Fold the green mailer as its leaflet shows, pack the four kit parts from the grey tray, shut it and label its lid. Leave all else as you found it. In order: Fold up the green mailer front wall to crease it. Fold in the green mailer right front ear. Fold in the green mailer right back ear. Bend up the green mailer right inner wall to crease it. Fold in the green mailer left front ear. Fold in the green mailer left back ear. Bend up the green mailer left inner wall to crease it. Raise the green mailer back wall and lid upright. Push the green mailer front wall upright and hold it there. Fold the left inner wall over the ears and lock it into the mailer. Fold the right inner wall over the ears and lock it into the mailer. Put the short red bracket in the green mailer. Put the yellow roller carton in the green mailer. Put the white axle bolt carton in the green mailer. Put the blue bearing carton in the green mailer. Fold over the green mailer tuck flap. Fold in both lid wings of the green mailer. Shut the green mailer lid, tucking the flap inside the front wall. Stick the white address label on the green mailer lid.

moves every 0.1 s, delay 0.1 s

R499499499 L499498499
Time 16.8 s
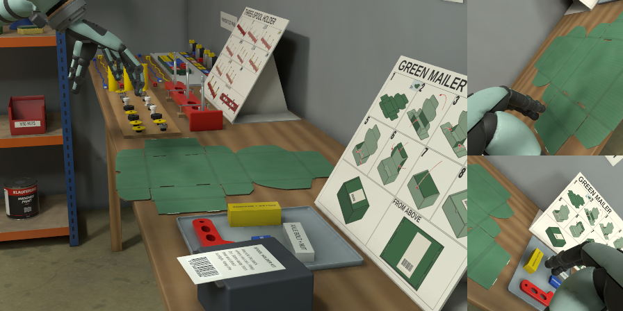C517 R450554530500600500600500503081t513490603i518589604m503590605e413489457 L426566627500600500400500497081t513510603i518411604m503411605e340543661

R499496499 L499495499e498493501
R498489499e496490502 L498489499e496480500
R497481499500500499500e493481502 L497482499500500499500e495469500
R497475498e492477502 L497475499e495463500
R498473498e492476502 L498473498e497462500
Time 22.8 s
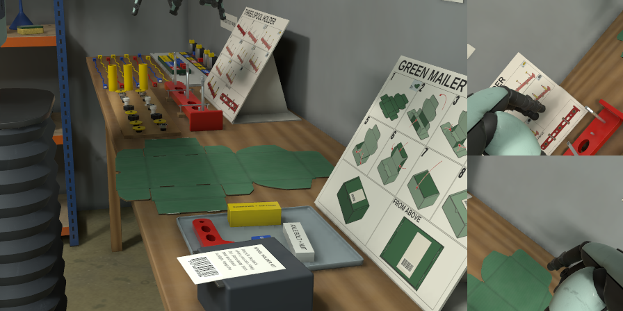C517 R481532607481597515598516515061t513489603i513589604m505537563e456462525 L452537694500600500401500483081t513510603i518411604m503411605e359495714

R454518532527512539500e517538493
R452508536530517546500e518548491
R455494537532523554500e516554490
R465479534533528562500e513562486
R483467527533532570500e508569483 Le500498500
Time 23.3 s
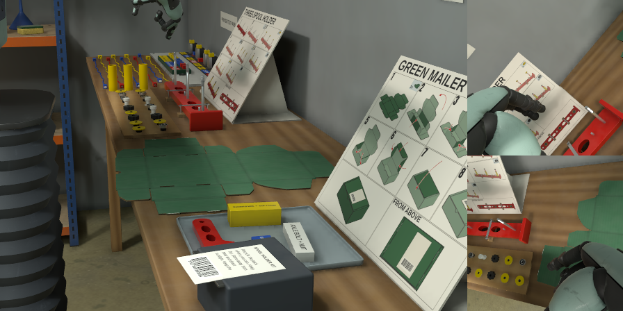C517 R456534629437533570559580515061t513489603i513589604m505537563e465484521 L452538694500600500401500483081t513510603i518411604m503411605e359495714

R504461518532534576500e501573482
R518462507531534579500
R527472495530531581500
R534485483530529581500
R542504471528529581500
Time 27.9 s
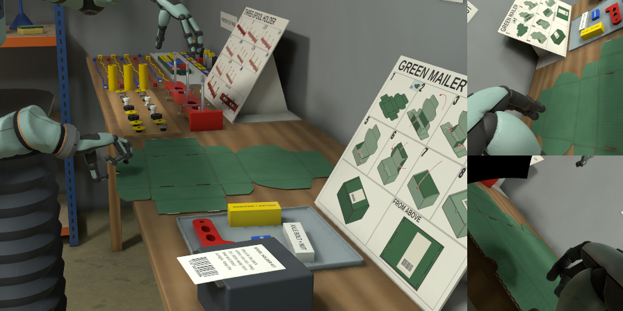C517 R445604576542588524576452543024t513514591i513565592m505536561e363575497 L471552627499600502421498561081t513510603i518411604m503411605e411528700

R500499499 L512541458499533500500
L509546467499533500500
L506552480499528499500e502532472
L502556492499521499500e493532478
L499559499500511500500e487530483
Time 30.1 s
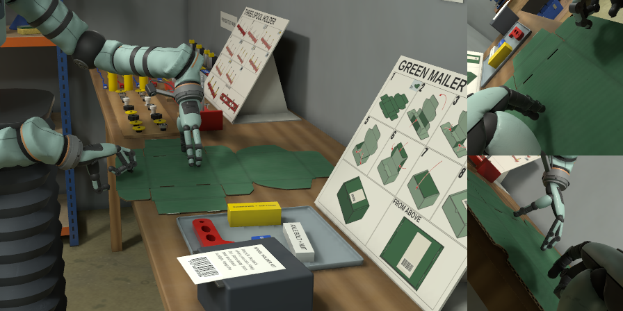C517 R446610577542587524576451543029t513511591i514568591m505536562e362576500 L477606609499600502473498596081t513510603i518411604m503411605e414558673

L499502500500500500500
hold
R500499500
R502499500 L499502500
R510500501 L499507500
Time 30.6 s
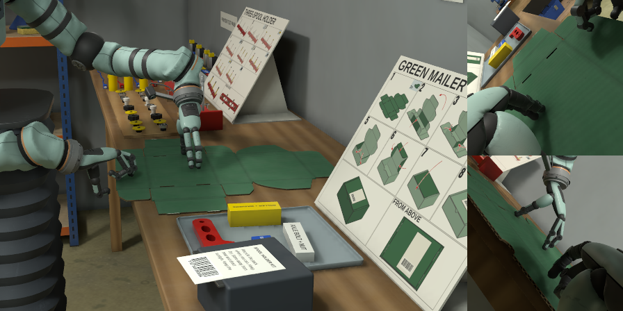C517 R446611577542587524576451543029t513511591i514568591m505536562e362576500 L477606609500600500473500596081t513510603i518411604m503411605e414559673

R518499502 L500511499
R515494502499500503500 L500512499
R508487501497500506500 Lm500499502
R506482500496501508500 Lm500499503
R509479501495500509500
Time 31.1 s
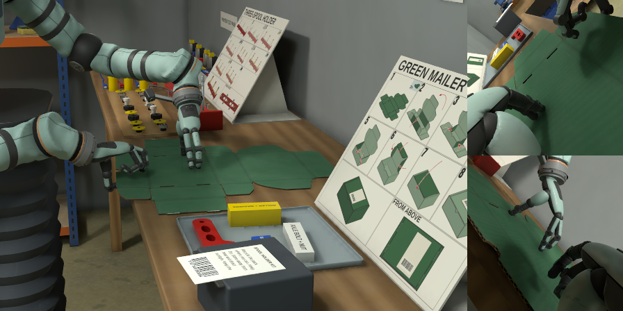C517 R451608578538590521579457544029t513510591i514568591m505536562e370578500 L477607609502600498473502596081t513511603i518411604m503411603e413560672

R514479502495500509500 Lm500498503
R519480503495500508500t499502499
R524484504496500507500 Lt501498501m500497503
R528489505497500506500t498503499 L500511500
R531493505498500504500t498503499 Lm501497502
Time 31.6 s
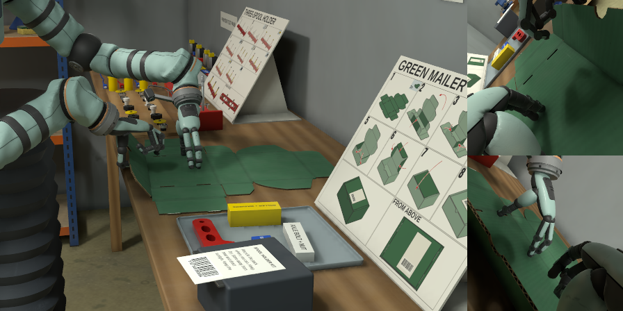C517 R459599579524596513584473547030t514509591i514568591m505536562e383581506 L477607609502600498473503596081t512511603i518411604m503411605e413560672

R531498504t498503499e530501508
R530504503t498503499
R527508503
R521509502
R516508500t498502499 Lt501500500m501497501
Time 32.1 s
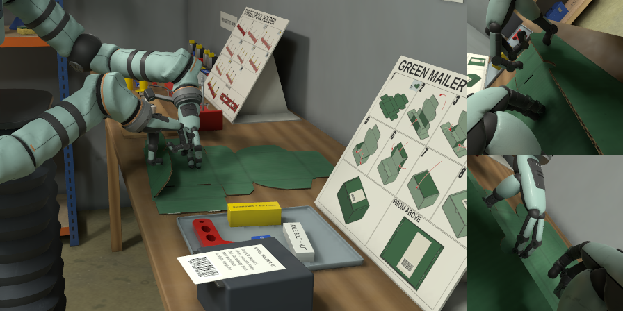C517 R472600582521597512585476547028t513512590i514568591m505536562e397582511 L477607609502600497473503596081t513510603i518411604m503411606e412560673

R510506499
R508506500
R508506500
R505505499 Lm503498501
R494497497
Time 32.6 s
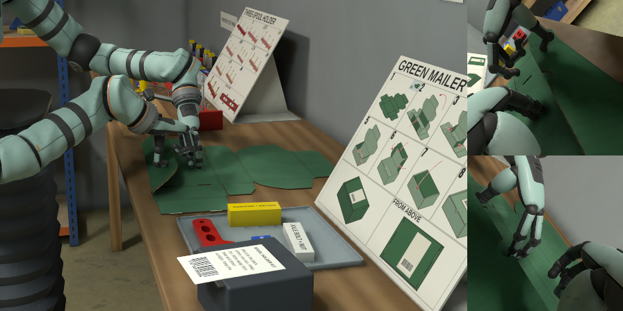C517 R474601582521597512585476547029t513511590i514568591m505536562e399582511 L477607609502600498473503596081t512510603i518411604m502410605e413560672

R483490495 Lm503498501
R476491494
R473496494t499499500
R476501494
R482504495t500498501
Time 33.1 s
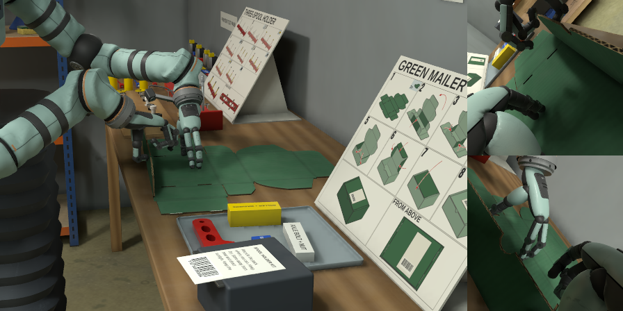C517 R461598579522597512585475547027t511513590i514568591m505536562e387582509 L477607609502600498473503596081t514510603i518411604m504410605e413560673

R491503497t501498501
R498502499t502499500
Lt499500500m502498502
hold
hold
hold
